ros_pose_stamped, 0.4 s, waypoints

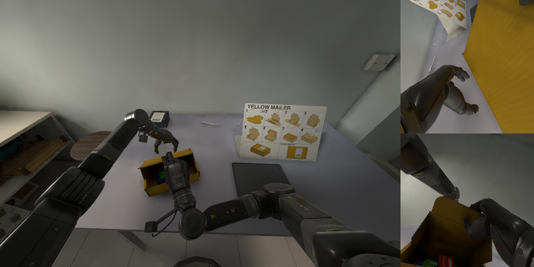R 454 13 177, 88 19 -42, 44 -2 90, 0, tips 17 52 115, 23 62 124, 5 63 124, -9 40 56, -21 40 53. L 616 19 76, -1 8 -100, -8 99 8, 73, tips 15 -3 124, 24 -91 126, 6 -91 125, -9 -41 66, -21 -40 60. Base. Head -15 36. Camera 120 -23 592, 73 -20 -65, -25 -97 2
right_pose: {position: {x: 0.4538, y: 0.0132, z: 0.1774}, orientation: {x: 0.564, y: 0.627, z: 0.436, w: 0.313}}
right_gripper: {position: 0.0000}
right_thumb: {thumb_x: 0.0175, thumb_y: 0.0522, thumb_z: 0.1152}
right_index: {index_x: 0.0227, index_y: 0.0620, index_z: 0.1242}
right_middle: {middle_x: 0.0052, middle_y: 0.0628, middle_z: 0.1243}
right_ring: {ring_x: -0.0095, ring_y: 0.0395, ring_z: 0.0560}
right_little: {little_x: -0.0214, little_y: 0.0398, little_z: 0.0531}
left_pose: {position: {x: 0.6157, y: 0.0195, z: 0.0758}, orientation: {x: 0.040, y: -0.998, z: -0.042, w: 0.003}}
left_gripper: {position: 0.0728}
left_thumb: {thumb_x: 0.0148, thumb_y: -0.0030, thumb_z: 0.1244}
left_index: {index_x: 0.0239, index_y: -0.0908, index_z: 0.1258}
left_middle: {middle_x: 0.0060, middle_y: -0.0907, middle_z: 0.1253}
left_ring: {ring_x: -0.0095, ring_y: -0.0408, ring_z: 0.0662}
left_little: {little_x: -0.0209, little_y: -0.0396, little_z: 0.0596}
base: {forward: 0.0000, left: 0.0000, turn_left: 0.000}
head: {pan: -0.254, tilt: 0.621}

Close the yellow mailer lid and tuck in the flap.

right_pose: {position: {x: 0.4543, y: 0.0151, z: 0.1754}, orientation: {x: 0.560, y: 0.635, z: 0.428, w: 0.317}}
right_gripper: {position: 0.0267}
right_thumb: {thumb_x: 0.0144, thumb_y: 0.0209, thumb_z: 0.1255}
right_index: {index_x: 0.0236, index_y: 0.0645, index_z: 0.1252}
right_middle: {middle_x: 0.0063, middle_y: 0.0648, middle_z: 0.1254}
right_ring: {ring_x: -0.0097, ring_y: 0.0407, ring_z: 0.0684}
right_little: {little_x: -0.0207, little_y: 0.0395, little_z: 0.0592}
left_pose: {position: {x: 0.6157, y: 0.0196, z: 0.0761}, orientation: {x: 0.041, y: -0.998, z: -0.044, w: 0.002}}
left_gripper: {position: 0.0730}
left_thumb: {thumb_x: 0.0148, thumb_y: -0.0027, thumb_z: 0.1244}
left_index: {index_x: 0.0238, index_y: -0.0894, index_z: 0.1252}
left_middle: {middle_x: 0.0059, middle_y: -0.0901, middle_z: 0.1254}
left_ring: {ring_x: -0.0095, ring_y: -0.0408, ring_z: 0.0664}
left_little: {little_x: -0.0211, little_y: -0.0396, little_z: 0.0591}
base: {forward: 0.0000, left: 0.0001, turn_left: 0.001}
